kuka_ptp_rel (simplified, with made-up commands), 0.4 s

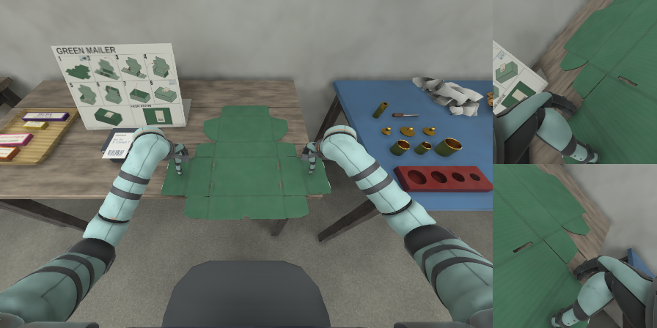R joints 32 37 -24 104 59 -101 68, 511 -224 798, -15 0 -99, 99 1 -15, 69, tips 13 -2 104, 18 80 105, 4 79 105. L joints 27 25 -11 105 54 -109 59, 507 230 799, -16 0 -99, -99 0 16, 69, tips 13 2 105, 18 -81 105, 4 -79 106. Torso joints 228. Base. Head 0 48. Camera 144 0 1340, 56 0 -83, 0 -100 0

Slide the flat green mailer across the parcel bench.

R: PTP_REL {A1 -5.43, A2 1.86, A3 0.11, A4 8.66, A5 0.42, A6 -2.95, A7 3.85}
R: GRIP(68.3)
R: SET_middle({middle_x 0.0, middle_y 1.9, middle_z 0.7})
L: PTP_REL {A1 -6.19, A2 0.23, A3 0.23, A4 8.95, A5 0.97, A6 -3.90, A7 3.20}
L: GRIP(68.3)
L: SET_middle({middle_x -0.8, middle_y -0.9, middle_z -1.1})
